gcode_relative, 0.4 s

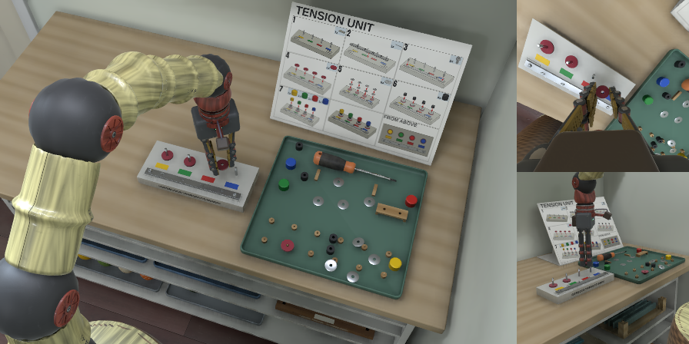R 578 141 88, 0 -1 -100, 79 -61 1, 26. Camera 35 -401 1153, 44 35 -83, 60 -80 -3

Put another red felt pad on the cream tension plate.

G91 G1 X1.6 Y29.9 Z-6.5 A0.0 B0.0 C0.0 S21.5
